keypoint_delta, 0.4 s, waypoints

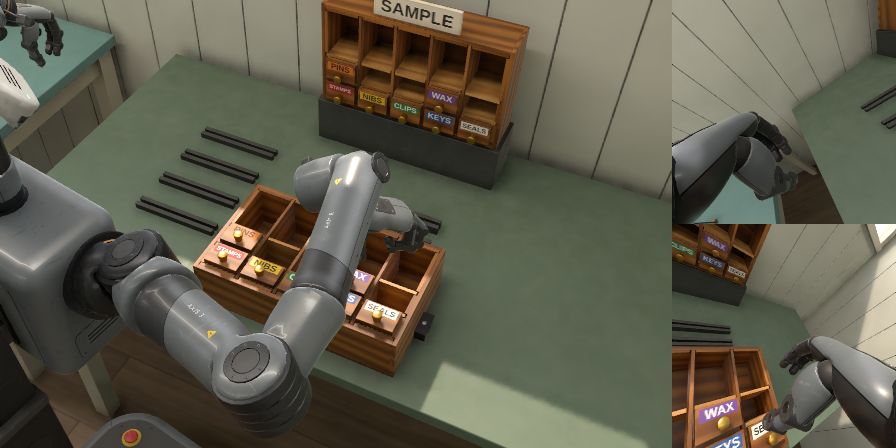R 80 943 824, 2 100 0, 95 -2 32, 68, tips 17 4 124, 27 89 125, 6 89 125, -13 40 67. L -593 901 1312, 0 100 0, -34 0 -94, 24, tips 17 -26 123, 25 -67 124, 6 -67 125, -13 -40 66. Base. Camera 1164, 0 73 68, 100 0 0

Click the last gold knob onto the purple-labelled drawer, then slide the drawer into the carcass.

R535468490503499475487502525t500499500i500500500m500500500r500501500 L501500500502499504499499496t500500500i500499500m500500500r500500500 B500500500
